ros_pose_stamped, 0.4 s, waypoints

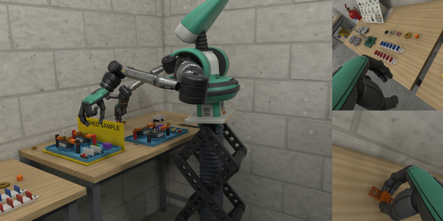R 597 -153 57, 1 0 -100, 73 -68 1, 18, tips 15 31 124, 23 64 125, 6 64 125, -10 42 56, -22 42 51. L 312 499 223, 0 0 -100, -71 -71 0, 36, tips 15 -21 125, 23 -72 126, 7 -72 126, -10 -40 66, -22 -39 59. Base. Camera -405 1478 502, 38 -90 -20, -92 -38 -3
right_pose: {position: {x: 0.5974, y: -0.1526, z: 0.0571}, orientation: {x: 0.917, y: 0.398, z: 0.007, w: 0.003}}
right_gripper: {position: 0.0178}
right_thumb: {thumb_x: 0.0149, thumb_y: 0.0312, thumb_z: 0.1242}
right_index: {index_x: 0.0233, index_y: 0.0639, index_z: 0.1251}
right_middle: {middle_x: 0.0058, middle_y: 0.0641, middle_z: 0.1247}
right_ring: {ring_x: -0.0100, ring_y: 0.0421, ring_z: 0.0563}
right_little: {little_x: -0.0218, little_y: 0.0417, little_z: 0.0511}
left_pose: {position: {x: 0.3123, y: 0.4990, z: 0.2235}, orientation: {x: 0.924, y: -0.383, z: -0.001, w: 0.002}}
left_gripper: {position: 0.0360}
left_thumb: {thumb_x: 0.0148, thumb_y: -0.0212, thumb_z: 0.1246}
left_index: {index_x: 0.0235, index_y: -0.0720, index_z: 0.1256}
left_middle: {middle_x: 0.0066, middle_y: -0.0724, middle_z: 0.1258}
left_ring: {ring_x: -0.0099, ring_y: -0.0404, ring_z: 0.0658}
left_little: {little_x: -0.0216, little_y: -0.0390, little_z: 0.0594}
base: {forward: 0.0000, left: 0.0000, turn_left: 0.000}

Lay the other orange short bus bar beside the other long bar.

right_pose: {position: {x: 0.4606, y: -0.0680, z: 0.0967}, orientation: {x: 0.869, y: 0.494, z: 0.001, w: 0.001}}
right_gripper: {position: 0.0032}
right_thumb: {thumb_x: 0.0169, thumb_y: 0.0512, thumb_z: 0.1175}
right_index: {index_x: 0.0226, index_y: 0.0539, index_z: 0.1215}
right_middle: {middle_x: 0.0055, middle_y: 0.0554, middle_z: 0.1211}
right_ring: {ring_x: -0.0104, ring_y: 0.0417, ring_z: 0.0567}
right_little: {little_x: -0.0211, little_y: 0.0410, little_z: 0.0516}
left_pose: {position: {x: 0.3124, y: 0.4991, z: 0.2234}, orientation: {x: 0.924, y: -0.383, z: -0.001, w: 0.002}}
left_gripper: {position: 0.0359}
left_thumb: {thumb_x: 0.0150, thumb_y: -0.0209, thumb_z: 0.1246}
left_index: {index_x: 0.0234, index_y: -0.0720, index_z: 0.1256}
left_middle: {middle_x: 0.0066, middle_y: -0.0728, middle_z: 0.1258}
left_ring: {ring_x: -0.0100, ring_y: -0.0401, ring_z: 0.0652}
left_little: {little_x: -0.0216, little_y: -0.0391, little_z: 0.0596}
base: {forward: 0.0000, left: 0.0001, turn_left: 0.000}
